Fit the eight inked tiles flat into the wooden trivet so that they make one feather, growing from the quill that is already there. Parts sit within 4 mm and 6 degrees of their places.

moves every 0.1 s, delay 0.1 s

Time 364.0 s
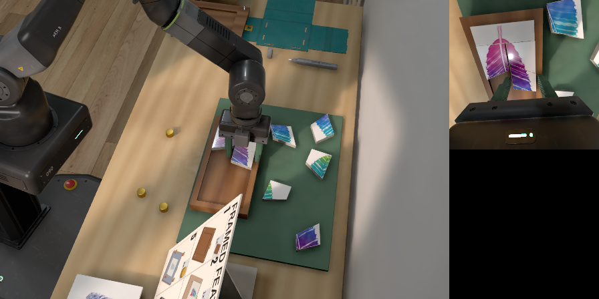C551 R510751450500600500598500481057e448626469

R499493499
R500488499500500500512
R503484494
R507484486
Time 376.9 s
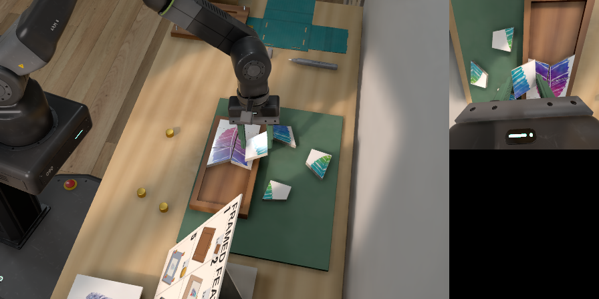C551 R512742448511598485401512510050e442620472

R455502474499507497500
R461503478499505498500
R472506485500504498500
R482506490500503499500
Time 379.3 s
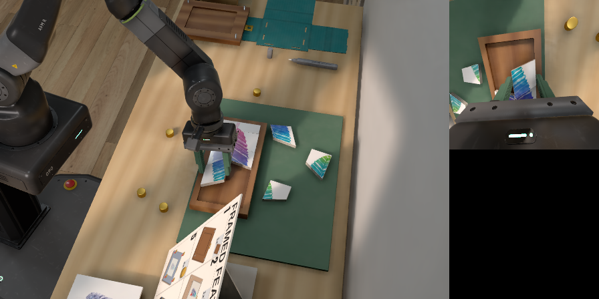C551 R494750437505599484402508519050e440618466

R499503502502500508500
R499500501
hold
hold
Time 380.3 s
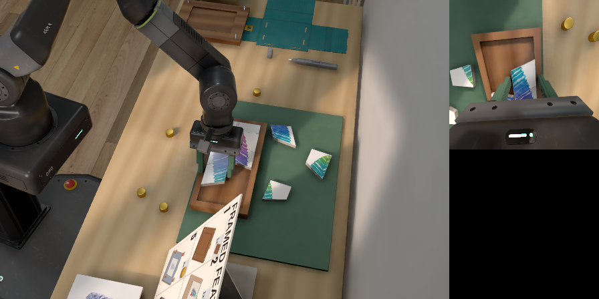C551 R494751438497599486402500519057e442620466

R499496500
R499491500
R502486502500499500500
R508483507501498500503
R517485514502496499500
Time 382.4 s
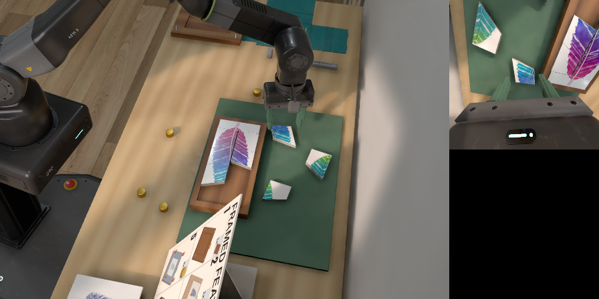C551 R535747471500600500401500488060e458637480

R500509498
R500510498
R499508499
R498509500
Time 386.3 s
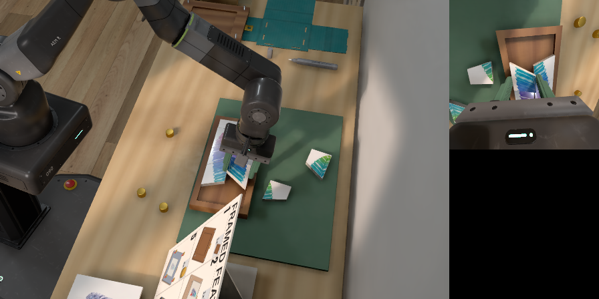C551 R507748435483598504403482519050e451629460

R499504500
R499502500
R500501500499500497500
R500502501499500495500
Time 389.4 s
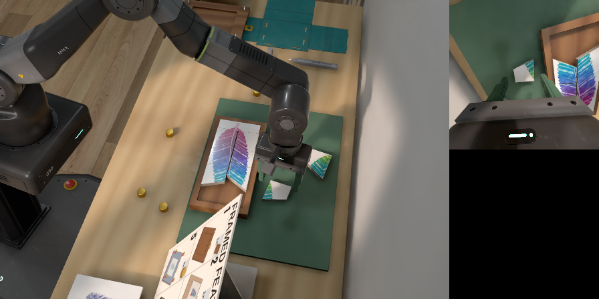C551 R530746427500600500407500536069e457637457

R499501500
R499508500
R499515500
R499516500
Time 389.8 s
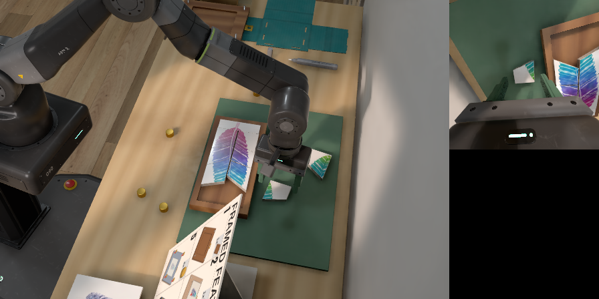C551 R530750427500600500407500536069e459639456

R499514500
R499510500
R499506500500500499478
R499502500
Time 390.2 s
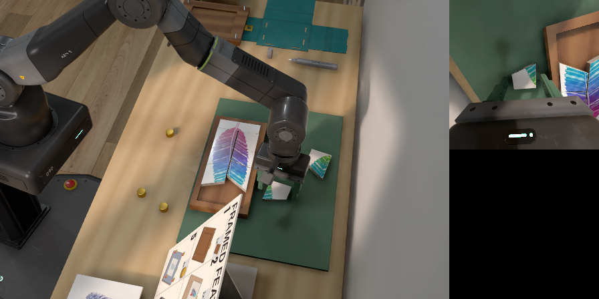C551 R530755427500600500407500536069e460641456

R499500500500500500500
hold
hold
R499499500500500500495
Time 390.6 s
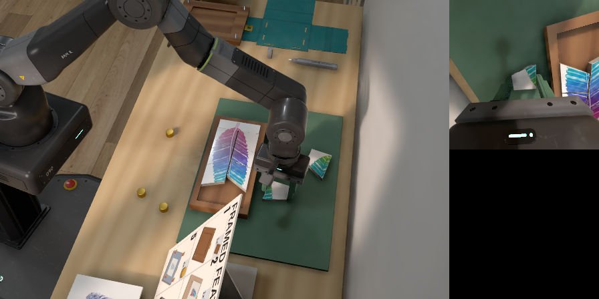C551 R530755427500600500407500536051e461641456

R499498500
R499492500
R498485500500501500500
R496478500500506500500
R494476500500512500500
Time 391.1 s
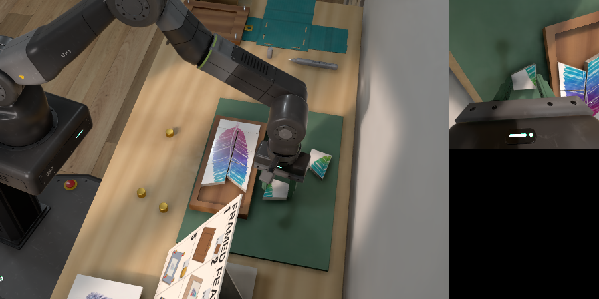C551 R529750427500600500408500539050e458638456

R490481499500520500500
R486489499500528500500
R484493499500535500500
R481494498500540500500
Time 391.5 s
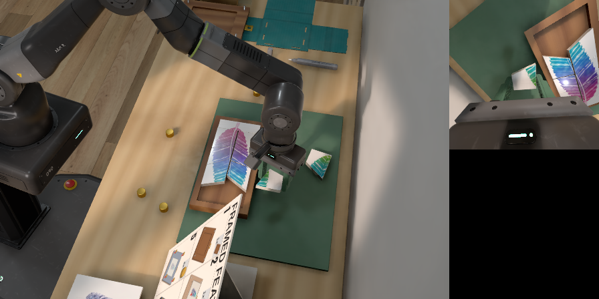C551 R525744427500600500426500567050e453632457

R480495498500542500500
R480496498500543500500
R480497498500543500500
R480498499500543500500
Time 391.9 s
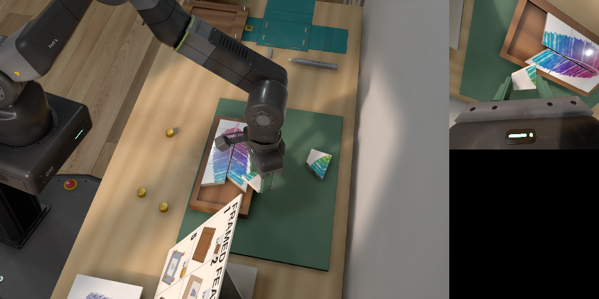C551 R516743426500600500482500598050e448627456

R480499499501543500500
R480499498501542500500
R480499498500542500500
R480500499500543500500
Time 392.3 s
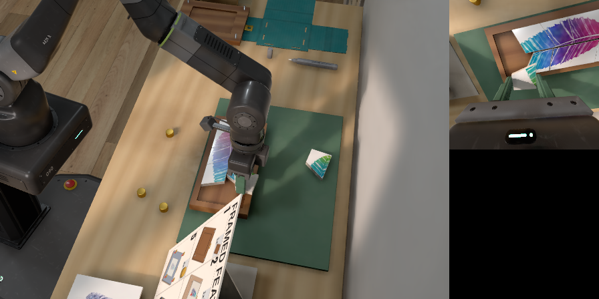C551 R508742425500600500545500589050e444623456

R480500499500543500500
R480501498500543500500
R480502498500543500500
R480503499500542500500
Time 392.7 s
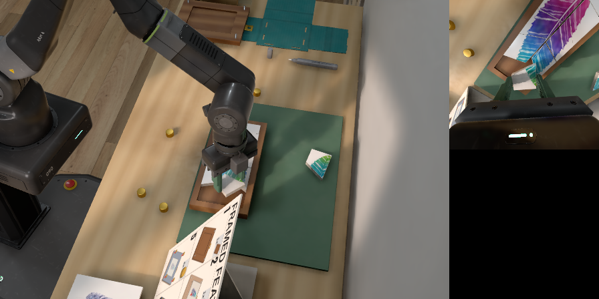C551 R500743424500600500590500543050e440620455

R482504499500538500500
R485505499500532500500
R489506499500523500500
R493507500500515500500
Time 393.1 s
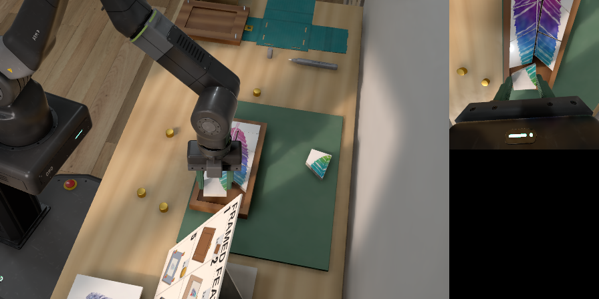C551 R492746424500600500599500488050e438618455

R496504500500508500500
R498501500
hold
hold
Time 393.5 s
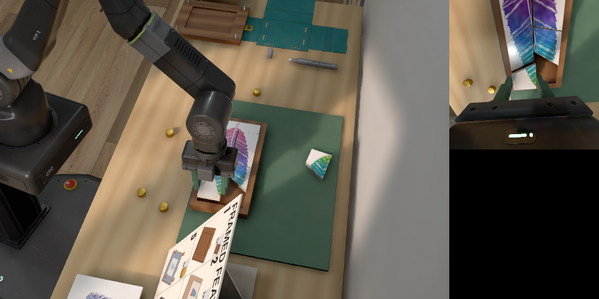C551 R491747424500600500598500481050e438619454

R499500501
R499502501
R499504501
R500505501
R500505501
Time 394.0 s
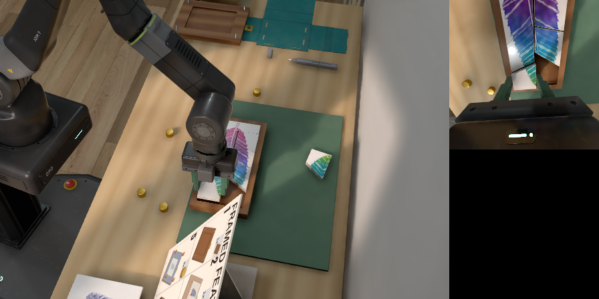C551 R491749424500600500598500481050e440620454

R499505500
R498504500
R497502500
hold
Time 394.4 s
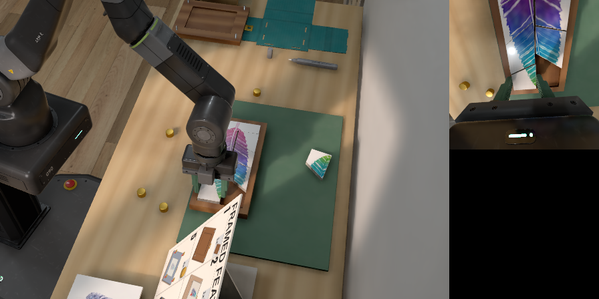C551 R491751424500600500598500481050e441621454

hold
R499500500500500500510
R499500500500500500507
hold
R499499501
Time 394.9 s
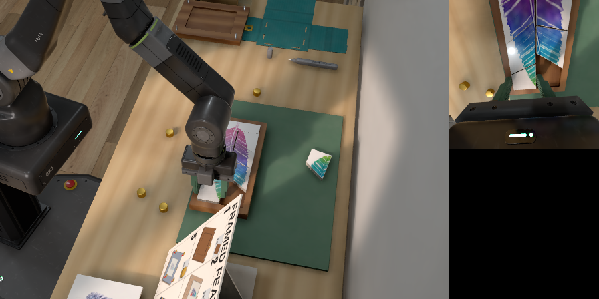C551 R491751424500600500598500481060e441621454

R499498501
R499493500
R500488500500500500512
R506485503501501500500
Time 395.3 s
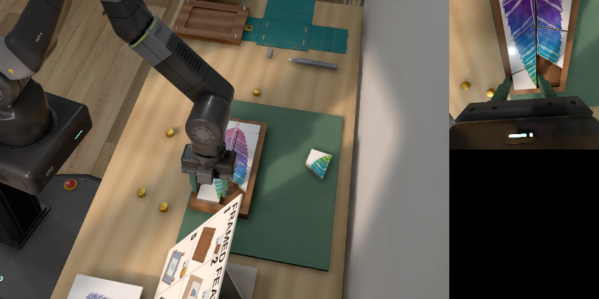C551 R491749424500600500598500481057e439619454

R515484507501502500500
R527488511502503499500
R538493515503504499500
R548496519503504499500
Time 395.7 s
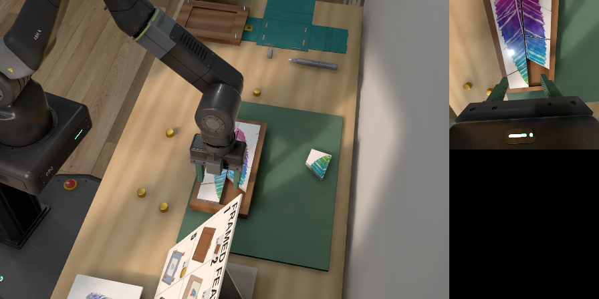C551 R500744428501600502597500477069e442621457

R554497521503505499500
R556498522503505499500
R557499523504505499500
R557500523504506498500
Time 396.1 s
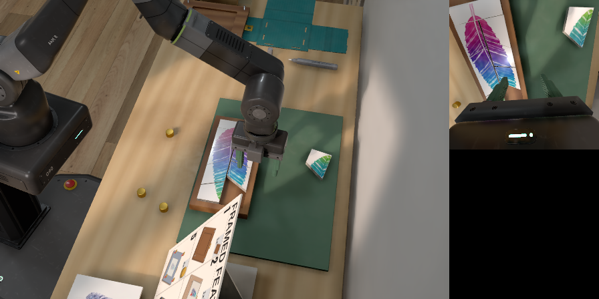C551 R524743437502600507595501470069e454632460

R556501522504506498500
R550502519503505498500
R542503516502504498500
R530505512502503498500
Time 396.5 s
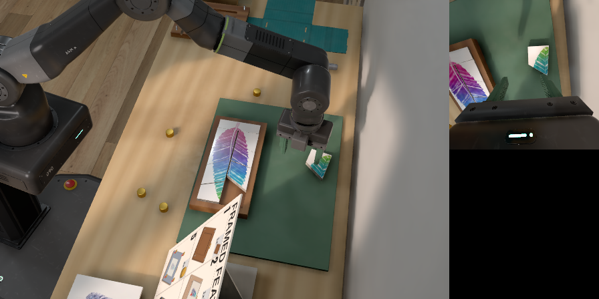C551 R547744447504599511593501462069e465647464

R519506508
R509503503501501499500
hold
R499499499
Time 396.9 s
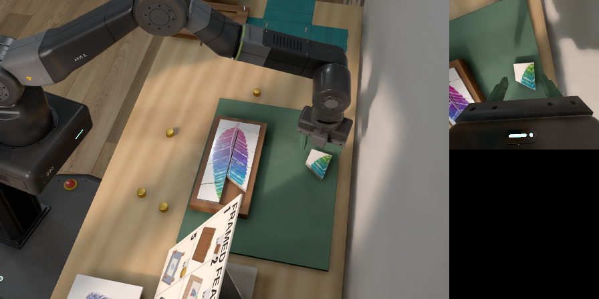C551 R555746450505599513592501460069e469652464

hold
R499500500
R499507500
R499515499500499499500
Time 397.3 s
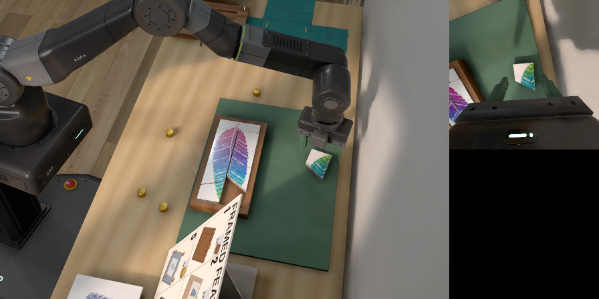C551 R555747450506599513592500460069e469653464

R499517499
R499514499
R498510500
R499506500500500500478
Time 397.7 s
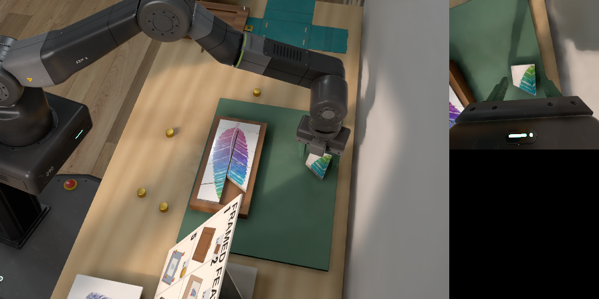C551 R555754450506599513592500461069e470655464

R499502500
hold
hold
hold
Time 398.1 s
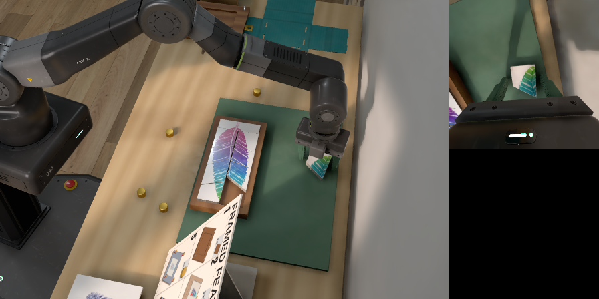C551 R555755450506599513592500461051e471656464

hold
R499498500500500500495
R499492500
R498485499500499500500
R496478498500495499500
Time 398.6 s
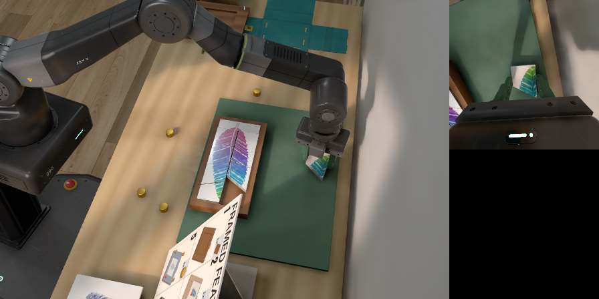C551 R555753450506599513592500461050e470654464

R493476497500488499500
R487481495499479499500
R483489492499472499500
R480493490500464498500
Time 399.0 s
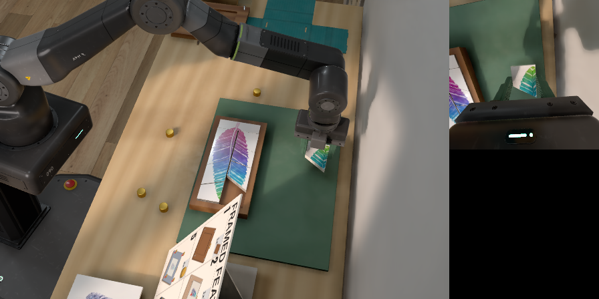C551 R551745448504599513599498484050e466648463

R477494489500459498500
R475495489500457498500
R476496489501457498500
R476497488501456498500
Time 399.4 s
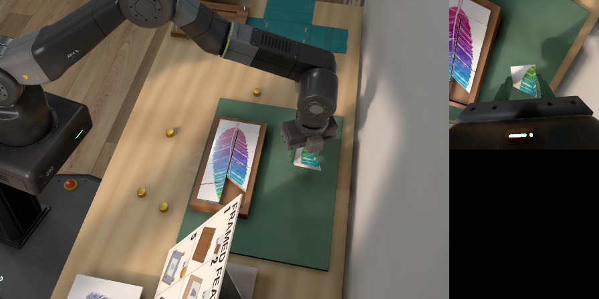C551 R542743443499599515589495545050e462643460

R476498488501456499500
R475498488501456499500
R475498488501457499500
R475499488502457499500
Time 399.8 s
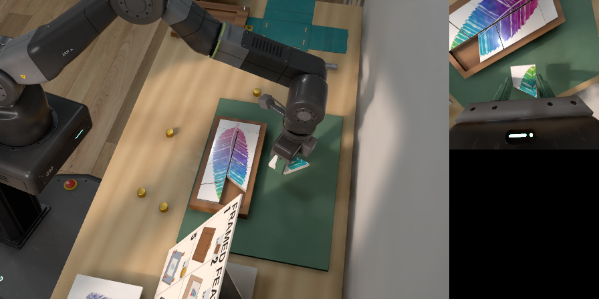C551 R531742438491599513542492590050e459639458

R476500488502456500500
R476500488502456500500
R476500488502456500500
R476500487501456501500
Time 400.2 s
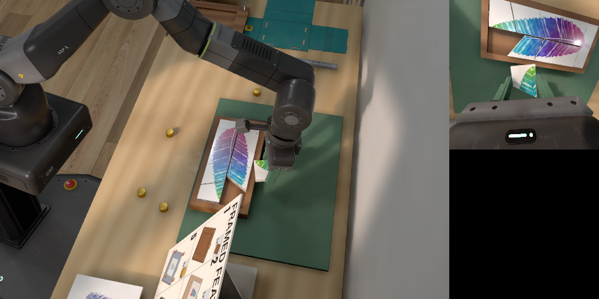C551 R521743432485598508477488597050e456635457

R476500487501457501500
R477502488501457502500
R477502487501457502500
R480503489501461501500
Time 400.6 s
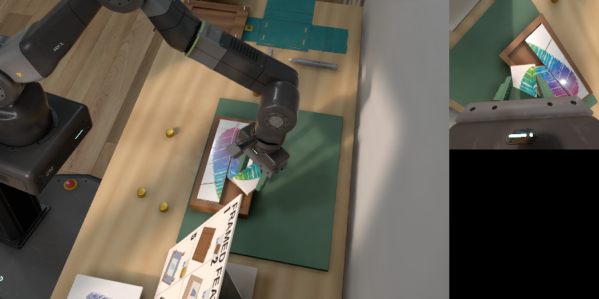C551 R511744427480598498423485562050e453631457

R483503490501468501500
R487504493500476501500
R491504495500484501500
R495502498500492501500
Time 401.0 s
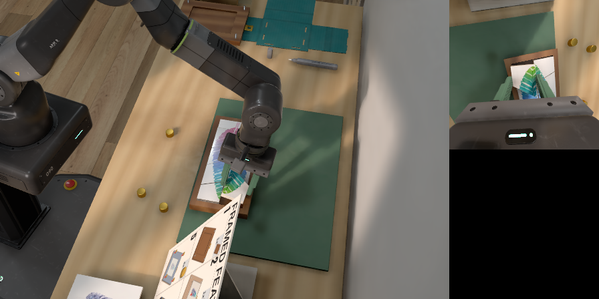C551 R505746423481598491404484523050e451629457

hold
hold
R500502501
R500504501500501500500
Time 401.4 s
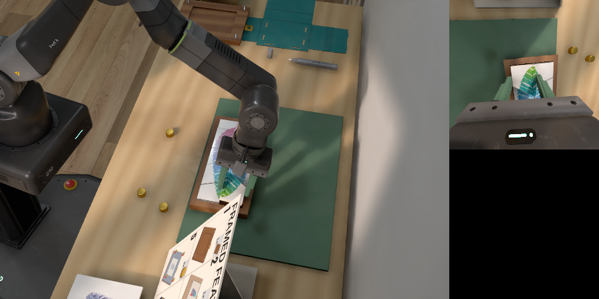C551 R504746422481598490403483518050e451629457

R500505501
R499505501
R500504500
R500503500
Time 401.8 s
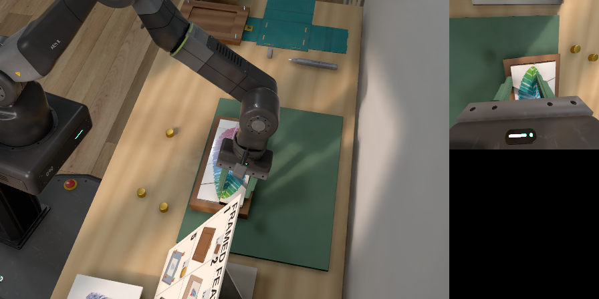C551 R504749423480598490403483519050e452631457

R500502500499500497500
R499501500499500495500
R499502500499500493500
R499503500498500493500
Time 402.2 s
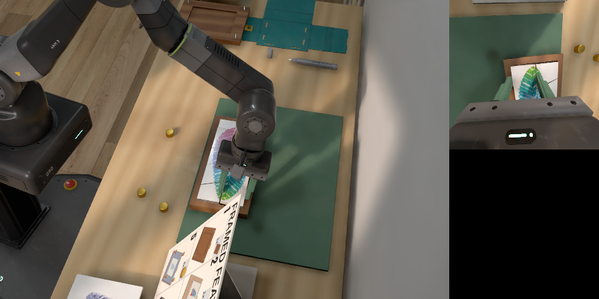C551 R504750423485598489403488519050e451629457

R499502500499500495500
R499500500500500499500
hold
hold
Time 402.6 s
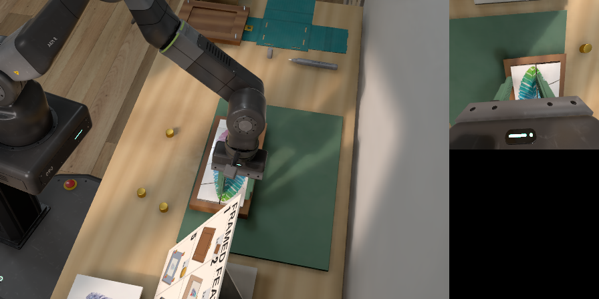C551 R504751423491599488402494519050e449628457

R500500500500500500510
R500500500500500500507
hold
hold
hold
